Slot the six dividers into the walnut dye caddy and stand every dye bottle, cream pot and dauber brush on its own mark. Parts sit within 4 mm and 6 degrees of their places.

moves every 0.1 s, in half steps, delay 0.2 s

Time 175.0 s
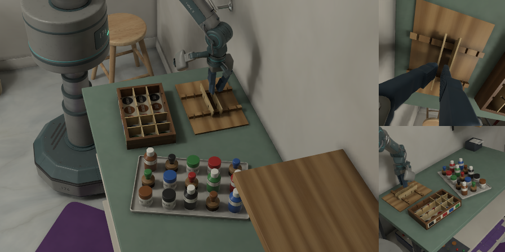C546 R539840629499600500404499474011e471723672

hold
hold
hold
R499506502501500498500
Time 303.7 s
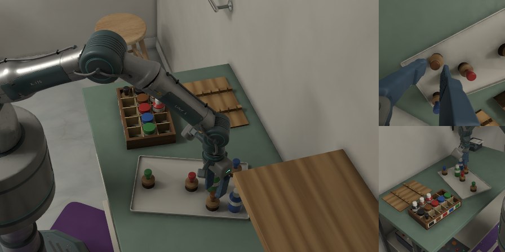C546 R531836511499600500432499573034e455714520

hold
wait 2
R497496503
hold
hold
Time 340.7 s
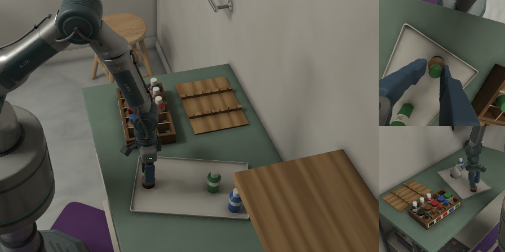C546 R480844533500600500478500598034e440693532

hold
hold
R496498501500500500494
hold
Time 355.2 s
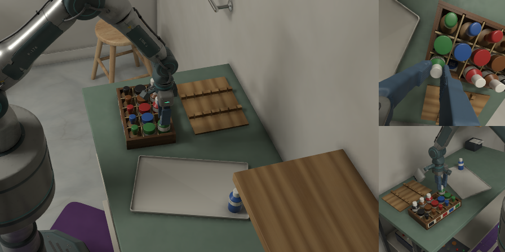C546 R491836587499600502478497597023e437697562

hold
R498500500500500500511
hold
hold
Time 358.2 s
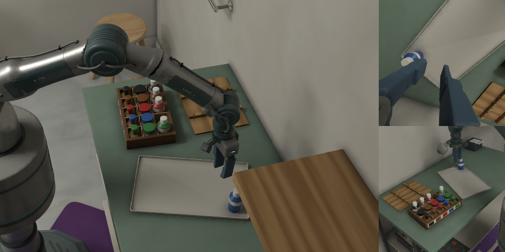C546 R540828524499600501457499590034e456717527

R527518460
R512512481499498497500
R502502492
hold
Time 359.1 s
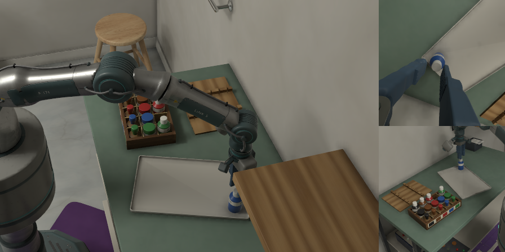C546 R550831510500600500453500588034e461731520

hold
R495496502
hold
hold
hold
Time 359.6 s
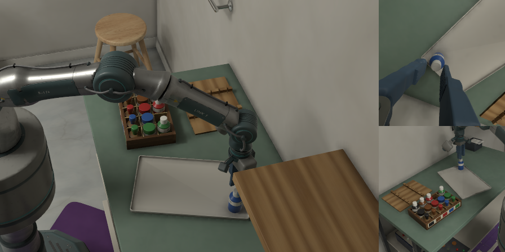C546 R550831510500600500453500588034e461731520

R497502501
R496510503
R496520503
R497526501
R498524499500500500500
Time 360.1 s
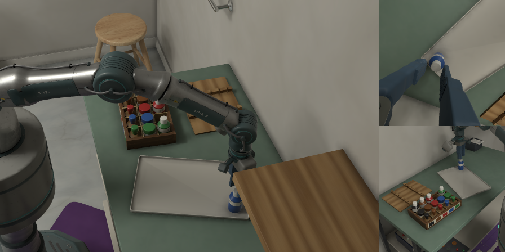C546 R550832510500600500453500588034e461731520

R498518499
R496510498
R496504498
hold
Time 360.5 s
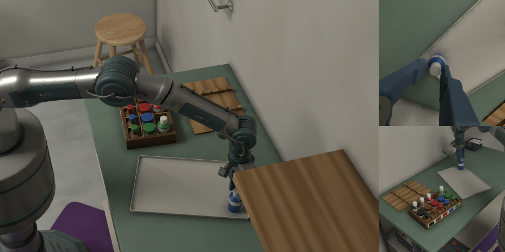C546 R550837510500600500453500588034e462735520

hold
hold
R497498501500500500486
hold
hold
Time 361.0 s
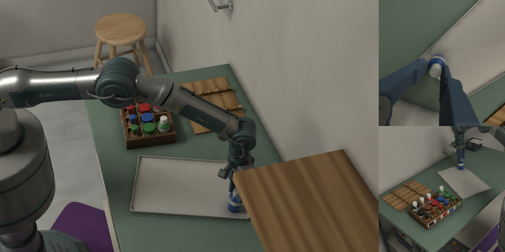C546 R550838510500600500453500588034e463736520

hold
R496494500500500500495
hold
R497494501500500500495
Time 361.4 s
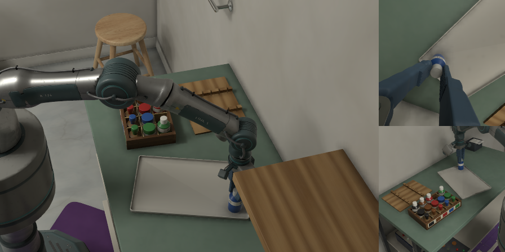C546 R550838510500600500453500588023e463736520

R497496501
hold
hold
hold
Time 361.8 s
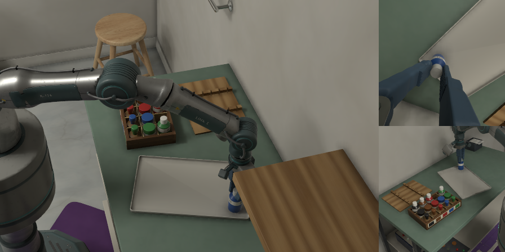C546 R550838510499600500453500588023e463736520

hold
R495476502
R493458505
R483446520501494498500
R468454540500490500500
R452458563500484500500
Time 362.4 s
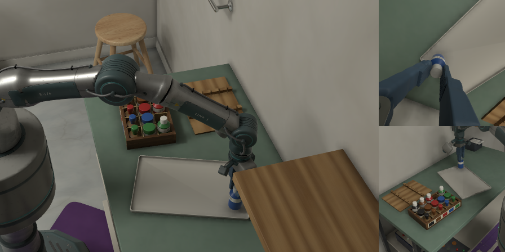C546 R550833511500600500453500588023e462733520

R438464580499480502500
R430466591500476500500
R429468595500476500500
R429468594502476501500
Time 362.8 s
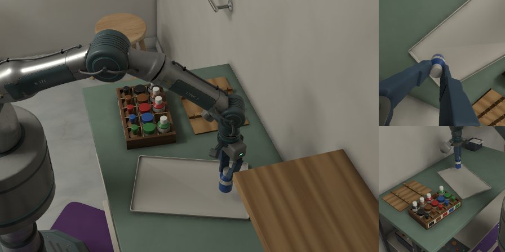C546 R540826524500600500443500582023e457718526

R430468593500478503500
R430466593502478501500
R431466594501476501500
R428466593501476501500
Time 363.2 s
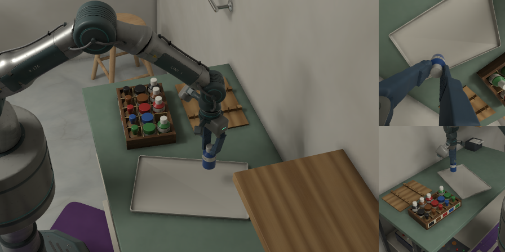C546 R527820542500600500430501572023e448703535

R430468593501476501500
R430468594500476500500
R430468593500476500500
R430468595501476502500
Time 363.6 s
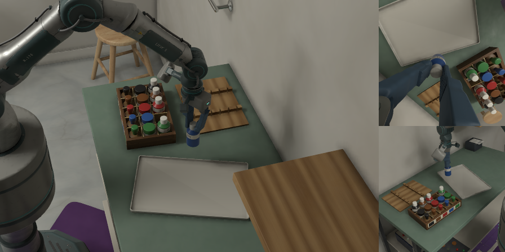C546 R513814561500600500419500559023e439693544

R429470594501476502500
R430480595501476502500
R432490594500476500500
R438504584500478500500
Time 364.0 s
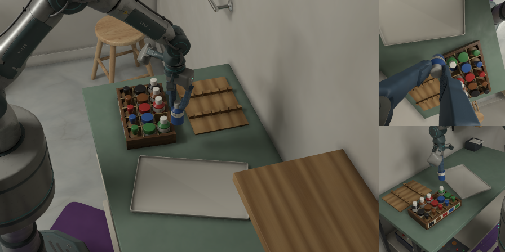C546 R499809580500600500411500545023e430686553

R447516570501482502500
R462540548503488501500
R476560529503494501500
R489566512
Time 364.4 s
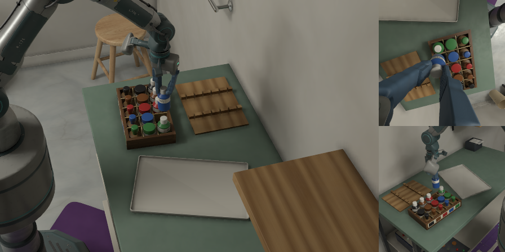C546 R488811596500600499405500532023e424684561

R495554504500498500500
R497530499
R497510499
hold
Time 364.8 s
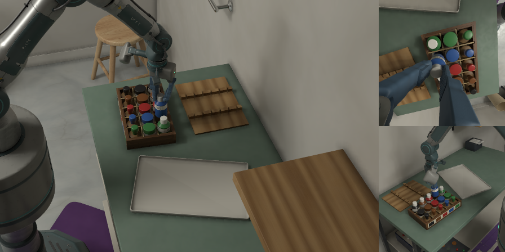C546 R486823598499600500404500529023e428689566

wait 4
R499498496
hold
hold
hold
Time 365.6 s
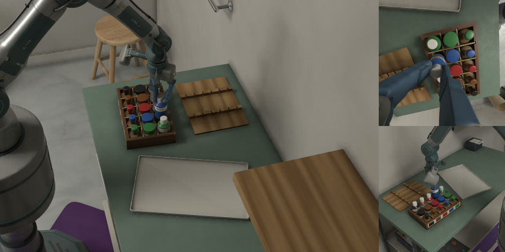C546 R486824598500600500404500529023e429690566

R500502500501500502500
R500510500
R500516500
R500518500502500499500
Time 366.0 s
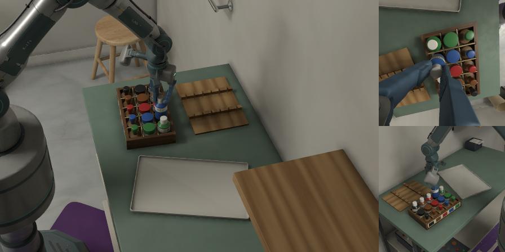C546 R486825598499600500404499529023e429690566

R497524499
R497534499
R497538499
R500534500
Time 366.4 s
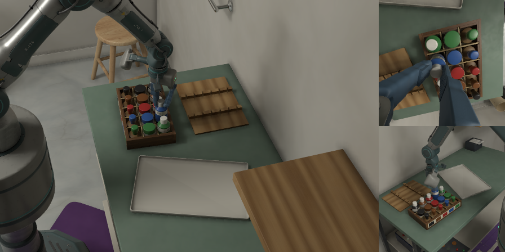C546 R486830598499600501404499529023e431693567

R498524501500500500500
R497516499
hold
hold
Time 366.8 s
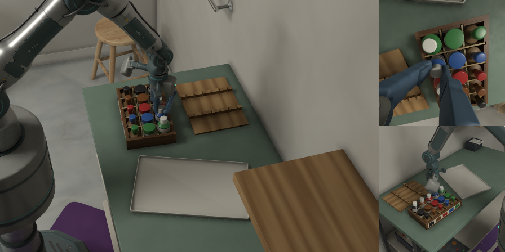C546 R486836598498600501404498529023e435697569

R497498499
hold
hold
R497498499500500500511
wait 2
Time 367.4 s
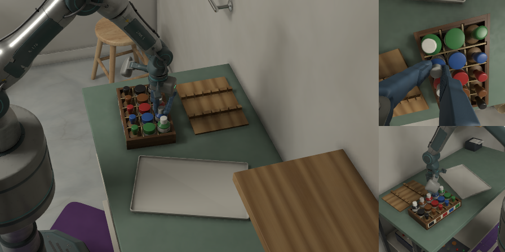C546 R486837598499600501404498529023e435698569

hold
R498498501
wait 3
R497492499
R496484499
R496466499
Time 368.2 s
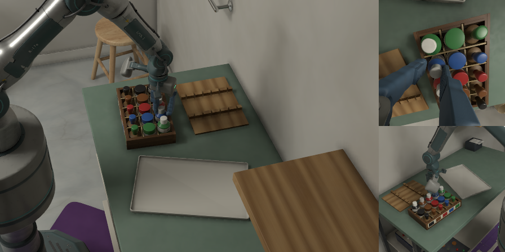C546 R486837598498600501404498529034e435698569

R494448500
R481428500
R465418501499500498500
R450416501
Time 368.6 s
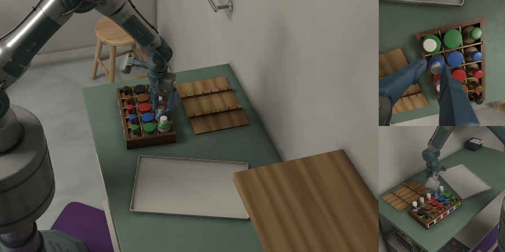C546 R486832598499600501404498529034e432694568

R444424503
R450444501
R458460500498500501500
R475480501
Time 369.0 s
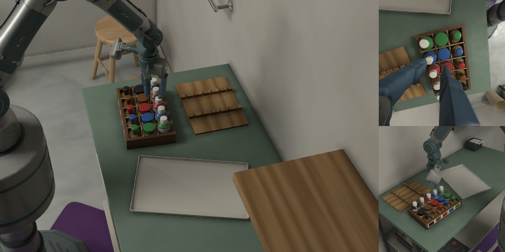C546 R477816598500600501404500529034e421683564

hold
R499498498500500500500
hold
hold
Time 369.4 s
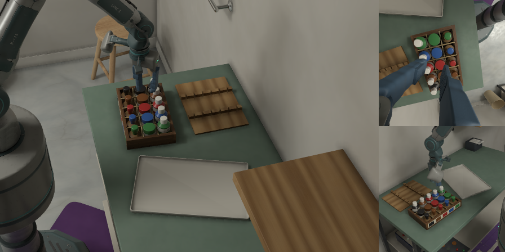C546 R472811599500600500404500529034e415679563

hold
hold
hold
hold
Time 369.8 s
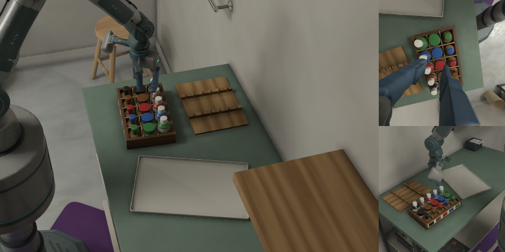C546 R472811598500600500404500529034e415679563

hold
hold
hold
hold
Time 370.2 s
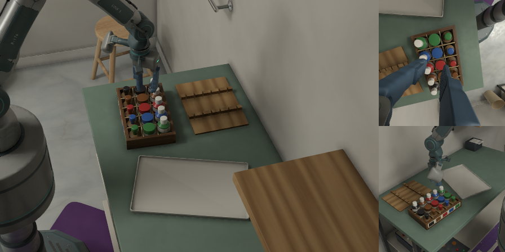C546 R472811598500600500404500529034e415679563

hold
hold
hold
hold
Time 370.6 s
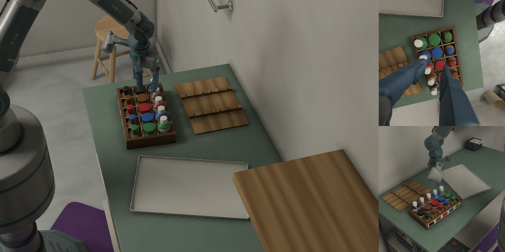C546 R472811598500600500404500529034e415679563

done
